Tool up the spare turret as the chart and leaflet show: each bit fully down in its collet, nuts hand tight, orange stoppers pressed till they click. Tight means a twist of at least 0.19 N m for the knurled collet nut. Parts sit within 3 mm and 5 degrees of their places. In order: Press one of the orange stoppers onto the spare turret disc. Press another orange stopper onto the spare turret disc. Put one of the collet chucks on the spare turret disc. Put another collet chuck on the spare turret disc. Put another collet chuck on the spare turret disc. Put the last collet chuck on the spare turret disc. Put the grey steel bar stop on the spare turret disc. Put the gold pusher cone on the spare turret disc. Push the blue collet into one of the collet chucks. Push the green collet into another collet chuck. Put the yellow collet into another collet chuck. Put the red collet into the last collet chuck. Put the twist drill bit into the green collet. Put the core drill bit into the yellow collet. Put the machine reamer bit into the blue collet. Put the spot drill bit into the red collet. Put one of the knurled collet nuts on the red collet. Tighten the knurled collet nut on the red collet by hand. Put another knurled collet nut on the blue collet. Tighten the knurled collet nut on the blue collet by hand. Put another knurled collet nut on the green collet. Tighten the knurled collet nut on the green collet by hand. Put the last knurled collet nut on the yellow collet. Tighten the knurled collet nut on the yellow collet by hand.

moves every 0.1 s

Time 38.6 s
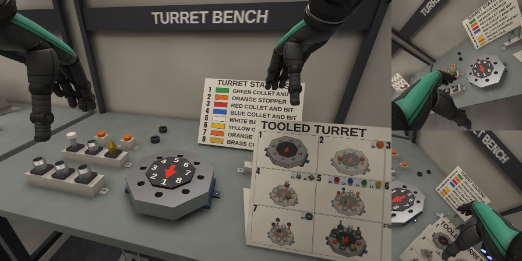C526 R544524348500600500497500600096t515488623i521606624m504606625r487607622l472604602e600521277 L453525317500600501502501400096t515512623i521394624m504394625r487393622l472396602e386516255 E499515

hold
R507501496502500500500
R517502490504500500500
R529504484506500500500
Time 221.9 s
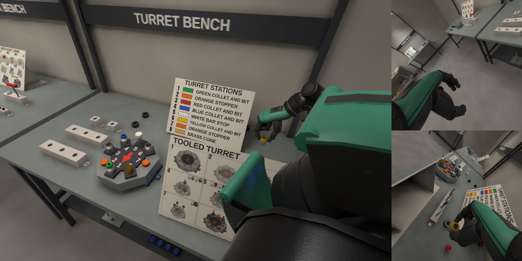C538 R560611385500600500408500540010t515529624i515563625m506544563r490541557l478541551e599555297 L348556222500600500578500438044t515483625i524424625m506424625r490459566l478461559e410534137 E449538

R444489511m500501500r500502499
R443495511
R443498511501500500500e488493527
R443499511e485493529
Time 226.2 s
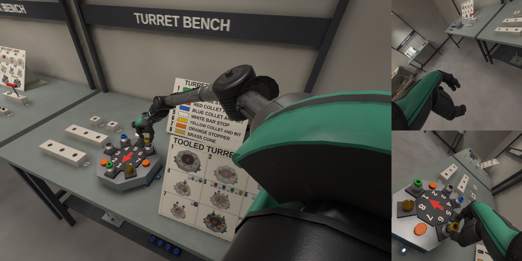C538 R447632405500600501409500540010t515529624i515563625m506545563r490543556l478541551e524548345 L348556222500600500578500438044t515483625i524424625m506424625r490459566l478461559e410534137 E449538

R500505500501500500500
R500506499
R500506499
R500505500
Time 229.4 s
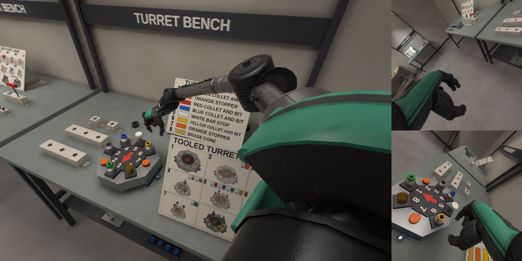C538 R457626410500600503410499545025t515519624i515574625m507544574r490541566l478540559e534542346 L348557222500600500578500438044t515483625i524424625m506424625r490459566l478461559e410534137 E449538

R550498523499516500500
R550502523499515500500l500499501
R551504523500513500500
R552505522500512500500
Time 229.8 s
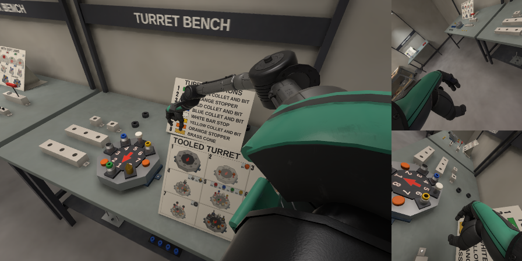C538 R480626421500600501424499564025t515519624i515574625m507544574r490540566l479539560e544541345 L348556222500600500578500438044t515483625i524424625m506424625r490459566l478461559e410534137 E449538

R553505518500511500500
R554505515500512500500
R555506510500512500500e522498495
R555506506500512500500
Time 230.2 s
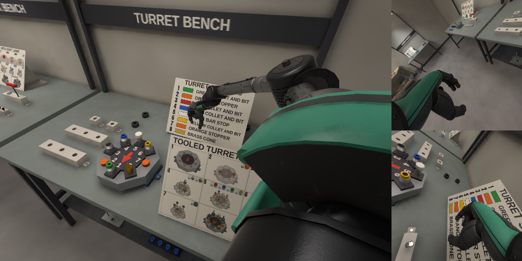C538 R502628427500600501436499577025t515519624i515574625m507544574r490540566l478539560e553541343 L348556222500600500578500438044t515483625i524424625m506424625r490459566l478461559e410533137 E449538

R555506501500512500500
R556506497500512500500
R555506492500511500500
R554505488500511500500
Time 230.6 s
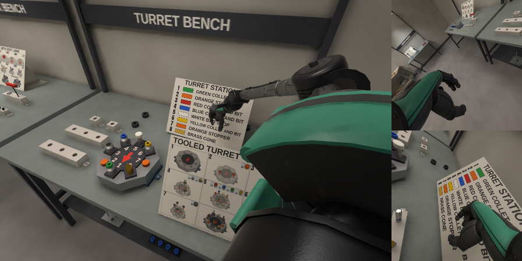C538 R526631426500600501450499586025t515519624i515574625m507544574r490540566l478539560e566540338 L348556222500600500578500438044t515483625i524424625m506424625r490459566l478461559e410533137 E449538

R553505484500511500500
R552505480499511500500
R551507478499512500500
R551507477500513500500
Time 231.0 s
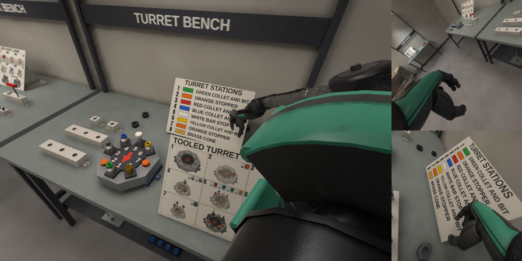C538 R547634419500600500465500594025t515519624i515574625m507544574r490540566l478539560e580540329 L348556222500600500578500438044t515483625i524424625m506424625r490459566l478461559e410533137 E449538

R550510477500514500500
R548512477499516500500
R544518478499513500500
R540524480500508500500
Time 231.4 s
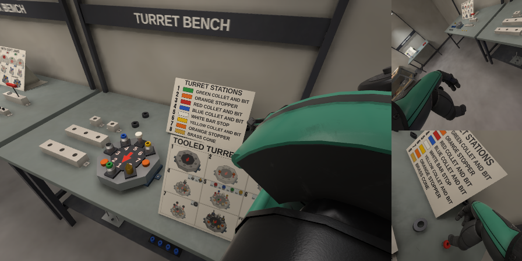C538 R565638410500600500483500599025t515519624i515574625m507544574r490540566l478539560e587537322 L348556222500600500578500438044t515483625i524424625m506424625r490459566l478461559e410534137 E449538

R530527486500504500500
R516525493500502500500
R507516498
R502506500
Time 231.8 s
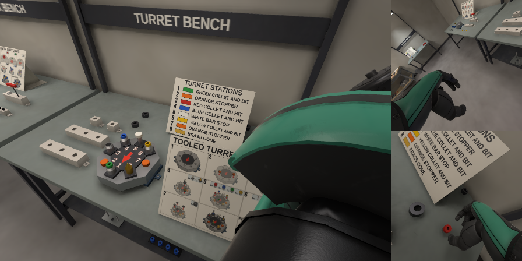C538 R576648405500600500488500599025t515519624i515574625m507544574r490540566l478539560e585539324 L348556222500600500578500438044t515483625i524424625m506424625r490459566l478461559e410534137 E449538

hold
hold
hold
hold
